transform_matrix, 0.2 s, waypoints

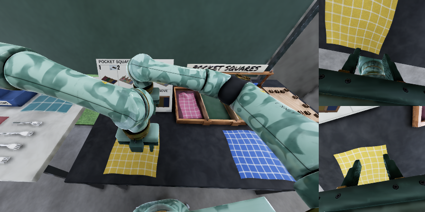R 489 0 943, 2 -1 -100, -16 -99 1, 50. L 325 25 942, 0 0 -100, -17 -98 0, 50. Base. Head -8 47. Camera 169 -11 1316, 68 -9 -73, -14 -99 0
right matrix: 0.987 -0.158 0.018 0.489 -0.158 -0.987 -0.013 0.000 0.020 0.010 -1.000 0.943; gripper: 0.050
left matrix: 0.985 -0.175 -0.003 0.325 -0.175 -0.985 -0.003 0.025 -0.003 0.003 -1.000 0.942; gripper: 0.050
base: 0.000 0.000 0.000
head: -0.139 0.819

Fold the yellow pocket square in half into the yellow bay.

right matrix: 0.987 -0.158 0.019 0.488 -0.158 -0.987 -0.013 -0.001 0.020 0.010 -1.000 0.943
left matrix: 0.985 -0.175 -0.003 0.325 -0.175 -0.985 -0.002 0.025 -0.002 0.003 -1.000 0.943
base: -0.008 0.035 0.000
head: -0.141 0.819
